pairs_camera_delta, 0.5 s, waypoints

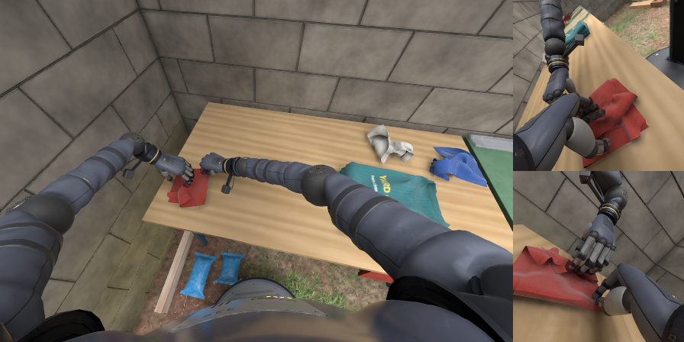R -217 8 822, -46 34 82, -80 -55 -22, 0, tips 10 45 123, 17 50 125, 7 45 63, -11 43 56, -22 42 51. L -302 42 781, -3 57 82, -100 -7 2, 44, tips 15 -17 124, 21 -77 125, 4 -76 125, -12 -77 122, -28 -79 109. Base. Head -5 55. Camera 1497, 0 -57 -82

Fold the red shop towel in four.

R: position x=+0 y=-1 z=+0 rotation rx=-0.4 ry=+0.7 rz=+0.2 thumb thumb_x=+9 thumb_y=+28 thumb_z=-15 index index_x=+6 index_y=-31 index_z=-19 middle middle_x=+0 middle_y=+0 middle_z=+0 ring ring_x=+0 ring_y=+0 ring_z=+0 little little_x=+0 little_y=+0 little_z=+0 | L: position x=-10 y=-2 z=+0 rotation rx=+1.1 ry=-8.7 rz=+6.7 grip=+1 thumb thumb_x=+0 thumb_y=+1 thumb_z=+0 index index_x=+0 index_y=+0 index_z=+0 middle middle_x=+0 middle_y=-1 middle_z=+0 ring ring_x=+0 ring_y=+1 ring_z=+0 little little_x=-1 little_y=+0 little_z=+0 | base forward=+0 left=+0 turn_left=+0.0 | head pan=+0.1 tilt=+0.0
